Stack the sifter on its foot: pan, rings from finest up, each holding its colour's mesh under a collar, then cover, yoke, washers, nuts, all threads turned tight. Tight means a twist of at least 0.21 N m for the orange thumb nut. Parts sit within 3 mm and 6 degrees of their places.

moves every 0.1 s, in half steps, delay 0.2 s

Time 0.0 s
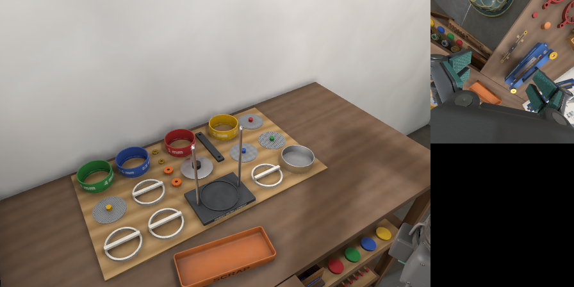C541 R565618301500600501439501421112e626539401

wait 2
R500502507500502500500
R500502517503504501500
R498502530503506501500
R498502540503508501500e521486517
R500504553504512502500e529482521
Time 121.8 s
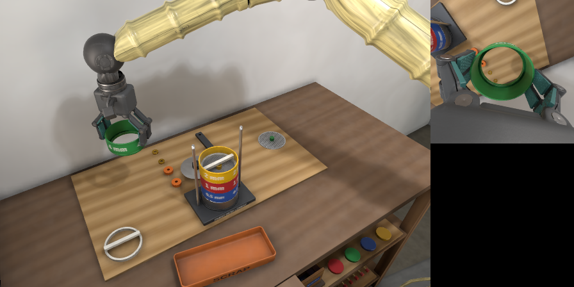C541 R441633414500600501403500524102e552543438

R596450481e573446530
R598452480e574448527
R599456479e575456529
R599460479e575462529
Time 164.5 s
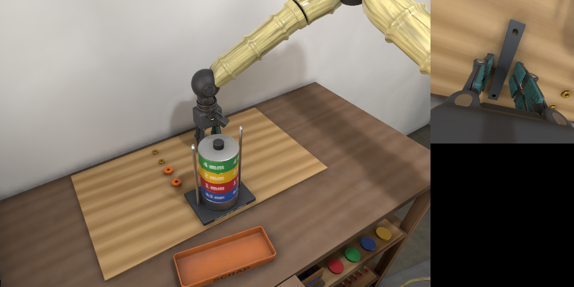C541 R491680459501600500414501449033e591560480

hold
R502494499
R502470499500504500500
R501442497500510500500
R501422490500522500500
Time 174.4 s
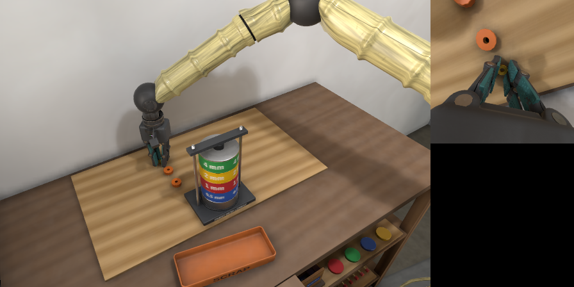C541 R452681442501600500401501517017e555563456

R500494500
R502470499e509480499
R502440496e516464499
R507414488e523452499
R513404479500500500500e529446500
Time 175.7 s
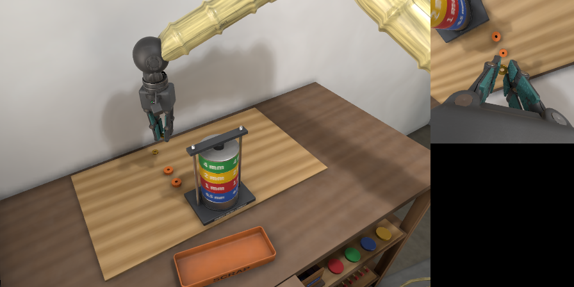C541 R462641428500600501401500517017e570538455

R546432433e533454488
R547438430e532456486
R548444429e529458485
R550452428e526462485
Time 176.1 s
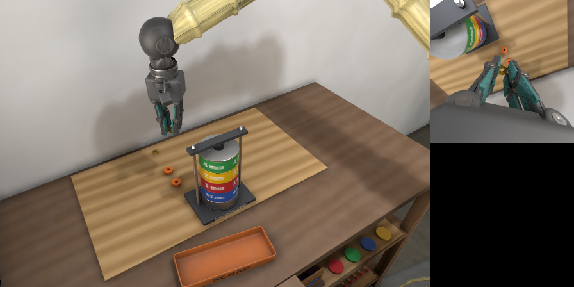C541 R471625414500600501401500517017e577527452

R548470429e520468484
R543490435e512478485
R527512458e502492492
R510526483e493502497
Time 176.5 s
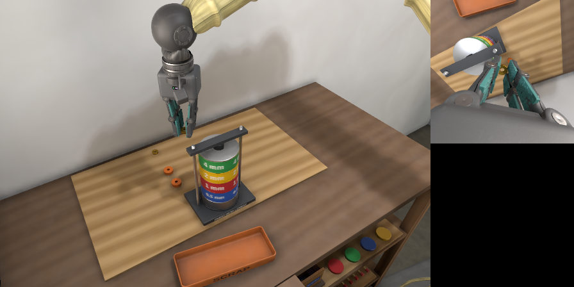C541 R481615399500600501401500517017e583519449

R501522497e494506502
R500510500e497504502
Re501502502
hold
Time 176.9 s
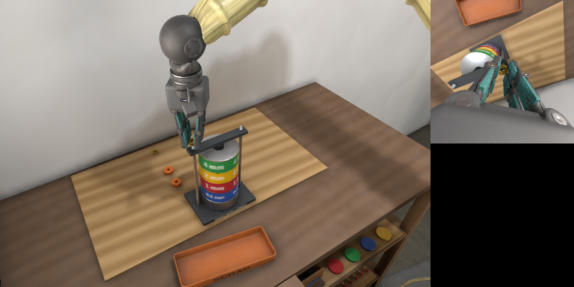C541 R485619394501600501401501517017e583518448

hold
hold
R500504500
R499506498
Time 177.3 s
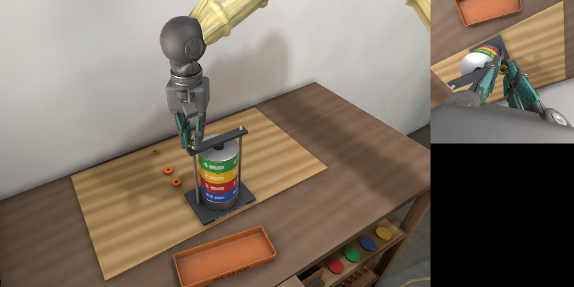C541 R485619394501600501401501517017e583518448

R499506498
R502504499
R502502499
hold
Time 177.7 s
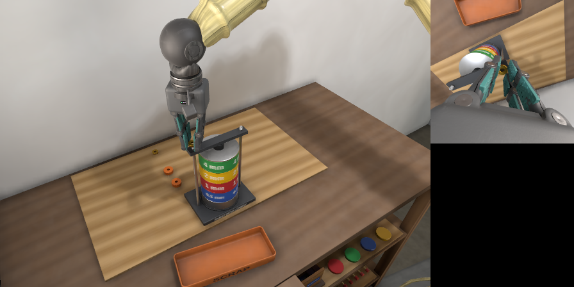C541 R485620394501600501401501517017e582518448

R499502498
hold
R502504499
R502504499
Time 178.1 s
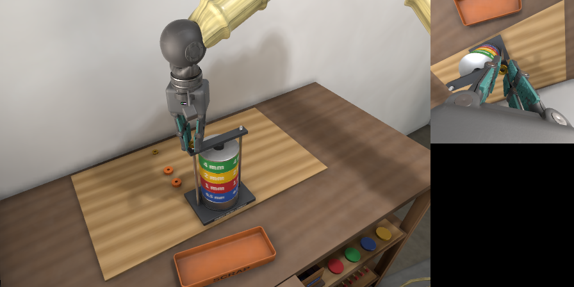C541 R485621394501600501401501517017e582519448

hold
hold
hold
R500504500
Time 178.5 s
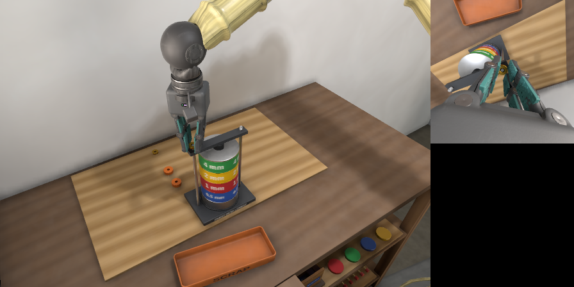C541 R485622394501600501401501517017e582519448

R500506500
hold
hold
hold
R501500497500500500523
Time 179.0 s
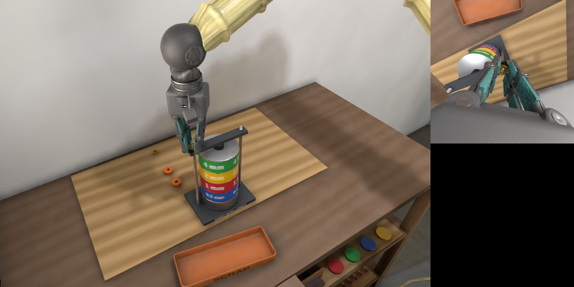C541 R485622394501600501401501517017e582519448

hold
R500500500
hold
R496486505500502500500
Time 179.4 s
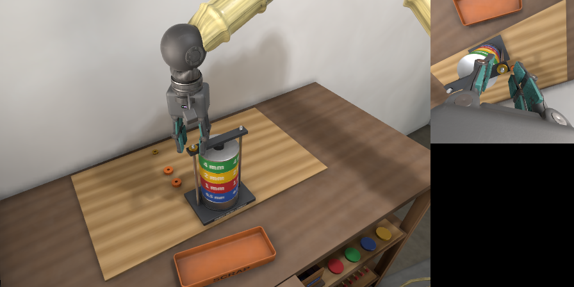C541 R485623394501600501401501517040e582519448

R491464511500506500500
R478464532500514500500
R461488560500522500500e495506503
R447516579500526500500e482518505
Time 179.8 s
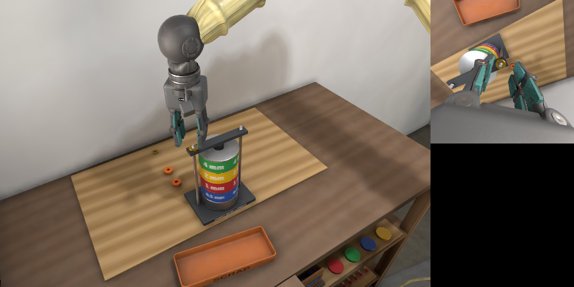C541 R483618396501600500402501520040e583519448

R444532581500528500500e475524505
R446538577500528500500
R449542575501526502500
R451548574501528502500
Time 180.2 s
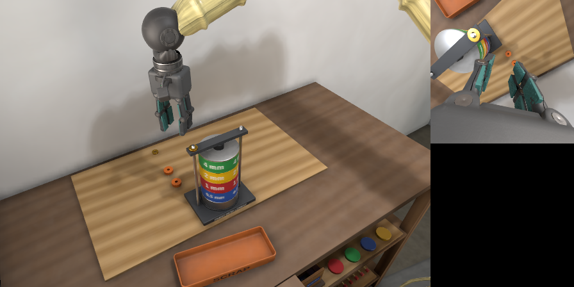C541 R472622412502600500408502539040e580522449

R451552574501528502500
R452554571503528501500
R452558568503526501500
R454560565501526502500e461542495
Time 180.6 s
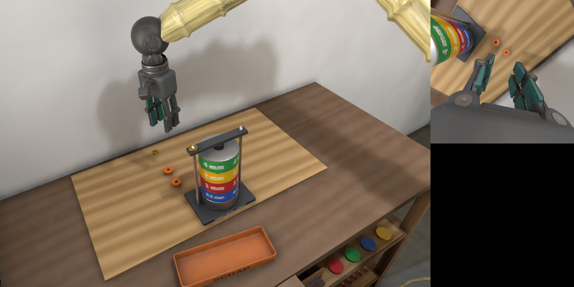C541 R462632429502600499418502557040e572530451

R456564563501528502500
R458568562501528502500
R460574556501528502500
R467576548501526502500
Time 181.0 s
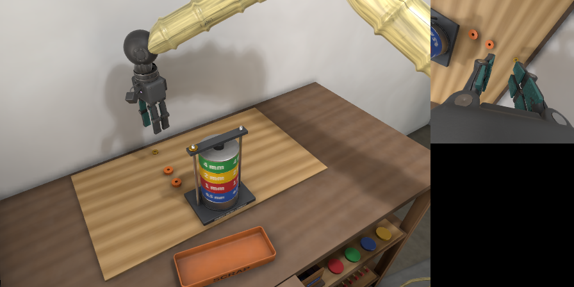C541 R452645443502600500431502573040e563540450

R476574536502524503500
R484564523502518503500
R491546508501510502500
R497526502501506502500e488510493
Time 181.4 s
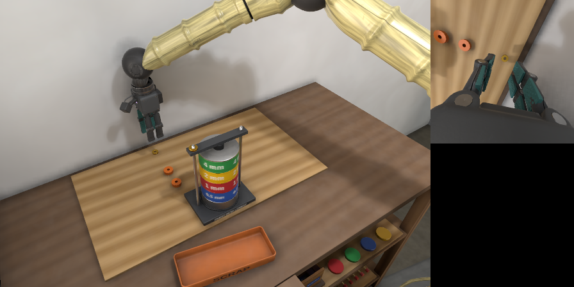C541 R446662453502600500446501584040e555553450

R501512497
hold
hold
R500500500
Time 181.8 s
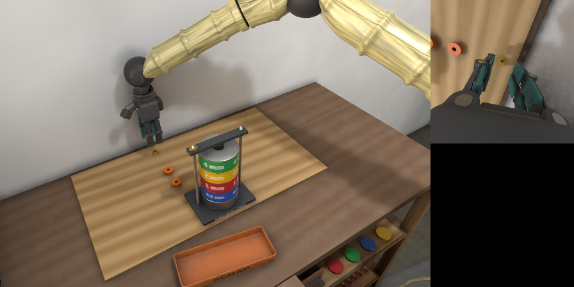C541 R445667454501600500450501586040e553556449

hold
hold
R501520497
R499542498
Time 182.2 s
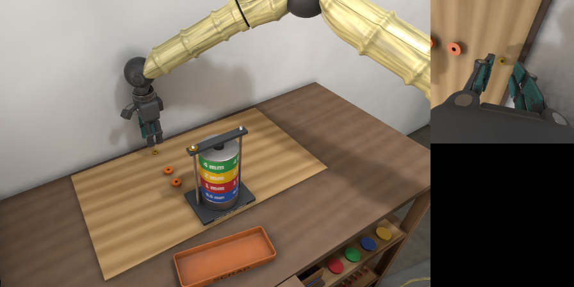C541 R445667454501600500450500586040e553556449

R500552500
R500548500
R502536499
R501522497
